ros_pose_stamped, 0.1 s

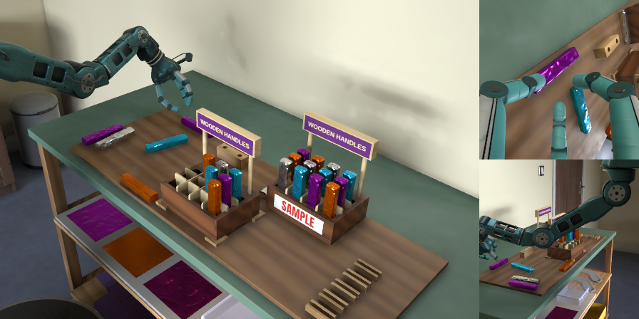R 670 13 90, 3 -71 -71, -82 -42 38, 41, tips 0 -29 152, 25 14 152, -25 14 152. Base. Camera -261 -1127 834, 61 58 -55, 70 -71 2
pose: {position: {x: 0.6703, y: 0.0131, z: 0.0901}, orientation: {x: 0.821, y: -0.424, z: 0.192, w: 0.332}}
gripper: {position: 0.0409}
thumb: {thumb_x: 0.0000, thumb_y: -0.0289, thumb_z: 0.1523}
index: {index_x: 0.0247, index_y: 0.0143, index_z: 0.1525}
middle: {middle_x: -0.0249, middle_y: 0.0144, middle_z: 0.1523}
base: {forward: 0.0000, left: 0.0000, turn_left: 0.000}

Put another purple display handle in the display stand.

pose: {position: {x: 0.6726, y: 0.0230, z: 0.0798}, orientation: {x: 0.803, y: -0.464, z: 0.191, w: 0.323}}
gripper: {position: 0.0411}
thumb: {thumb_x: 0.0000, thumb_y: -0.0295, thumb_z: 0.1522}
index: {index_x: 0.0243, index_y: 0.0143, index_z: 0.1523}
middle: {middle_x: -0.0253, middle_y: 0.0146, middle_z: 0.1522}
